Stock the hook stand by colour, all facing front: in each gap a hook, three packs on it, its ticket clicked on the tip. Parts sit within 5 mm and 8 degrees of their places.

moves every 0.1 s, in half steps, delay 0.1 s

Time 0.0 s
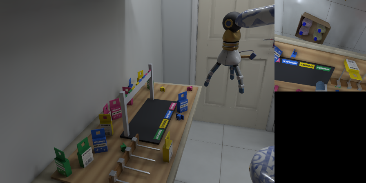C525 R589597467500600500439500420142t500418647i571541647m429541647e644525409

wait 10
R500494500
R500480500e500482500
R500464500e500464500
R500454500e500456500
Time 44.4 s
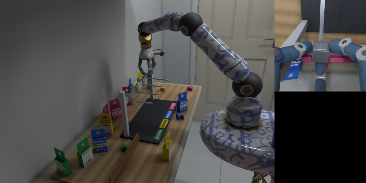C525 R509611552503600499424502435032t500476647i522512647m479512647e554537487

Ri502501500
hold
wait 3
R500478500e497502497
R500456498t500503500i496498500m503498500e501498496
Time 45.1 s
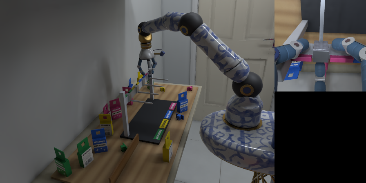C525 R509611552503600499424502435040t500472647i525514647m476514647e554537487

R494442493500496500500t500506500i495497500m505497500e504494499
R487440488500492500500i495497500m505497500
R472460473498480500500t500506500i494497500m505497500
R456484457498466500500t500503499i496498498m504498498
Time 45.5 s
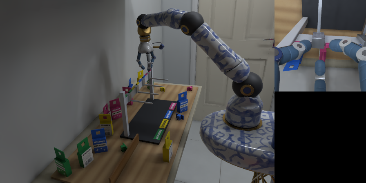C525 R508599551503600499426502433031t500477647i521512647m479512647e554536486

R437502438498450502500t500507497i491495496m509495496
R422512423498440502500t500501500i499499500m502499500
R414518415498434502500
R411522413498432502500
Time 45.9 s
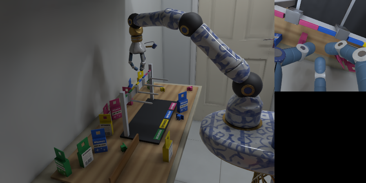C525 R495599538503600499453500412017t500483645i514508645m486508645e551536482

R414526415498432502500
R413526413498432502500
R415528412498432502500e458542477
R419528409498430502500e456548475
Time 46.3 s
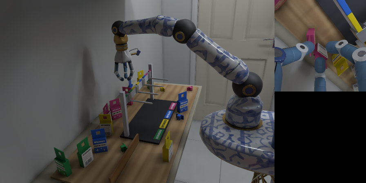C525 R475604520502600500503499400021t500481647i516509647m484509647e544543478

R426532406499428504500
R434536404499430506500
R445536408499434506500
R455532416502440508500
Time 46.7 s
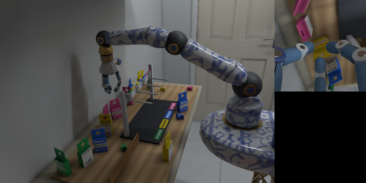C525 R459611499501600500554500416021t500481647i516509647m484509647e535552472

R469524435501456506500
R482516455501470504500
R491510479501486504500
R497502495500496502500
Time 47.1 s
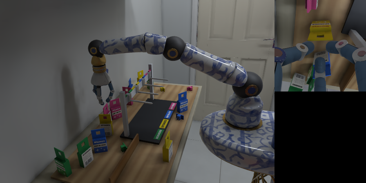C525 R451617485497600501580503440021t500481647i516509647m484509647e532555467

hold
hold
R500518502498500498500
R500538502499500496500
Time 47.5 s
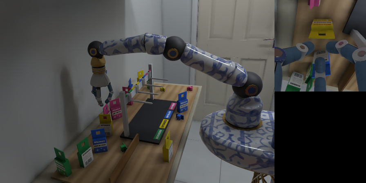C525 R451617484496600501581504441021t500481647i516509647m484509647e533555466

R500554502499500496500
R500560502499500496500t500503500i497499500m502499500
R500554502t500505500i495497500m504498500
R500540500t500505500m505498500
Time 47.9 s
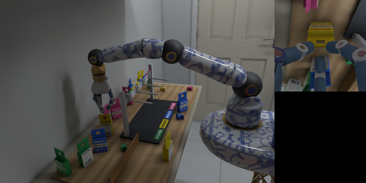C525 R451628484499600500581501441021t500481647i516509647m484509647e531559467

R502520500500500500500t500505500i495497500m505498500
Rt500505500i495497500m505497500
R500500500t500505500i495497500m505497500
Rt500505500i495497500m505497500
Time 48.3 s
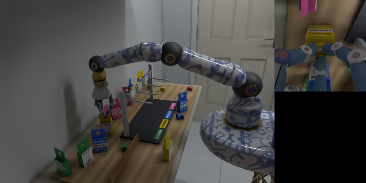C525 R451633484500600500581500441008t500488647i510506647m490506647e530560467

Rt500501500i496498499m502499499
R500496500t500503498i494498497m506496496
R500484500t500507496i491496494m510493493
R500466500t500509495i489495493m513492492
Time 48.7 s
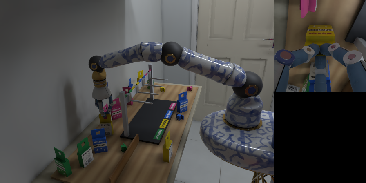C525 R451633484500600500581500441003t500490647i508503647m491506648e530560467

R500446500500500502500
R500436500501500506500
R502446500t500507496i490497494
R502462500501500504500m512493493
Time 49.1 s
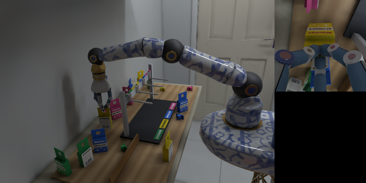C525 R451623484498600500581502441001t500492646i507503646m491505647e532557467

R500480500
Re499500494
hold
hold
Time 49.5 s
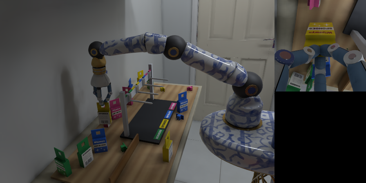C525 R451618484496600501581504441001t500492646i506503646m491505647e533554466

R504486489498506498500
R508470472498514498500
R514450452496526499500
R523436436495534497500
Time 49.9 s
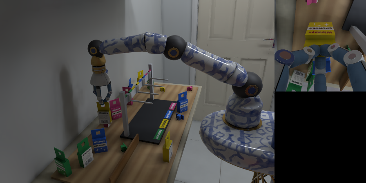C525 R452615481496600500578503437001t500492646i506503646m491505647e533553465

R540436430493540497500
R558442430493544497500
R583454439493546497500i490498495
R599468449493548497500e596410462
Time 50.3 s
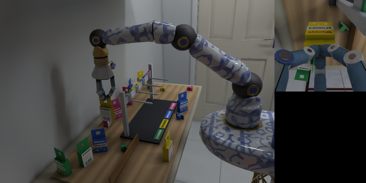C525 R460602467497600496556499417001t500492646i506503646m491505647e542541457

R613480465495548497500
R620490476497546495500
R621498492497548495500
R621502502497550495500
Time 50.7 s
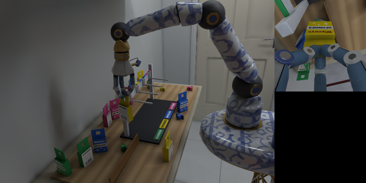C525 R483597458496600494524495403001t500492646i506503646m491505647e565522452

R620508516499554494500
R615516530501556494500
R601524549503560493500t499506497i490498495m513492492
R583530568503562495500
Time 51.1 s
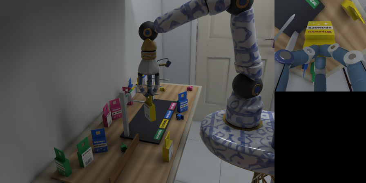C525 R509599461496600494484493402001t500492646i506503646m491505647e589513456

R556538588505562497500
R537544600506560499500
R520542600506554501500
R512536590506548501500
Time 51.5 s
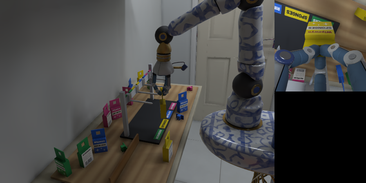C525 R523607478495600498441496419001t500492646i506503646m491505647e597512460

R505526569506534501500
R502516547504522501500i490495494m512493493
R501506524
hold
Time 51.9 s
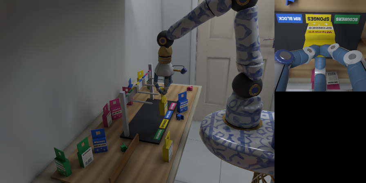C525 R525614493495600502421497438001t500492646i506503646m491505647e593513461

R498500500502500500500
hold
hold
R485500505503502503500
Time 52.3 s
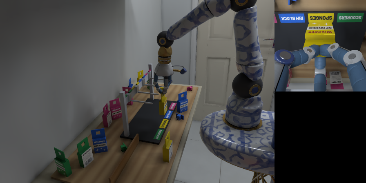C525 R524614494495600503421498439001t500492646i507503646m491505647e592513461

R469502509504502507500
R456502514
R449500519
R447500520
